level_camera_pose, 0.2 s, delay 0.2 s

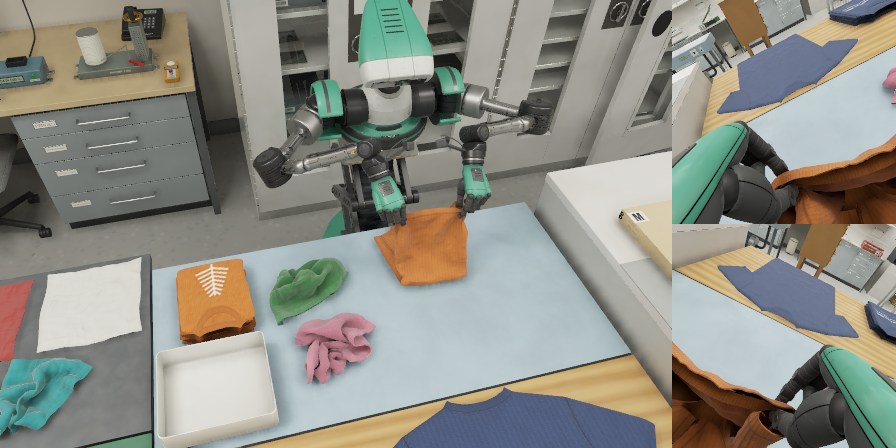R 173 1079 1071, 27 96 -3, 23 -9 -97, 0, tips 16 38 123, 17 53 124, 7 45 63, -10 42 56, -22 42 51. L 341 1079 1103, -22 96 -16, -23 10 97, 0, tips 16 -39 123, 16 -54 124, 7 -45 62, -10 -43 56, -22 -42 51. Base. Camera 2077, 0 71 70, 100 1 0
R543770518527596497523491403000t500500500i500500500m500500500r500500500l500500500 L585770526478596484477510597000t500500500i500500500m500500500r500500500l500500500 B500500500

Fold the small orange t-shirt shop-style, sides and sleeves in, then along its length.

Rt504535482i507468481m500499501 Lt501486495i503514494m500500501l501500501 B525500500
